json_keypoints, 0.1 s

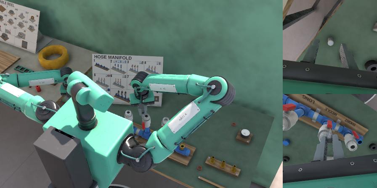R 334 -90 255, 0 1 -100, -62 78 1, 13. L 365 409 61, -1 0 -100, 49 -87 -1, 46. Base. Camera -547 -645 1443, 59 37 -71, 49 -87 -5
{"right": {"points": [333.8, -91.0, 374.6, 343.9, -103.0, 254.6, 323.7, -77.4, 254.7]}, "left": {"points": [365.8, 408.2, 181.4, 381.1, 379.8, 61.2, 348.5, 437.2, 61.6]}, "base": [0.0, 0.0, 0.000]}

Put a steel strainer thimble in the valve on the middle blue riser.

{"right": {"points": [344.9, -108.7, 382.1, 351.2, -116.6, 262.1, 338.8, -100.9, 262.1]}, "left": {"points": [365.6, 408.1, 181.2, 381.1, 379.9, 60.9, 348.4, 437.3, 61.4]}, "base": [0.0, 0.1, 0.000]}
